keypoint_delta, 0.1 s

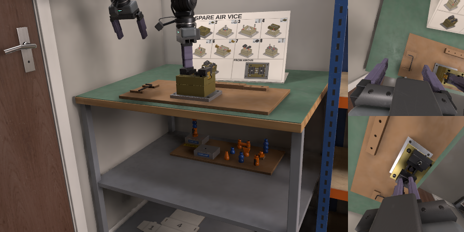R 34 215 1189, 1 100 0, 19 0 -98, 16. L -165 119 1325, 16 93 34, 91 0 -41, 94. Base. Camera 341, -2 32 95, 100 6 0

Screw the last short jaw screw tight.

R500499502501500482495500513 L500500500 B500500500
